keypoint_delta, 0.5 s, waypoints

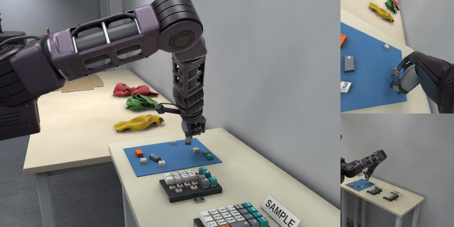R 42 383 964, 0 100 0, 18 0 98, 7, tips 15 25 90, 15 51 92, 5 38 53, -9 35 48, -18 35 43. Base. Camera 428, -1 29 96, 100 4 0

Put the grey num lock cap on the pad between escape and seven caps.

R505501436494500510509500490t501507497i501494497m500499501r500500500l501499500 B500500500
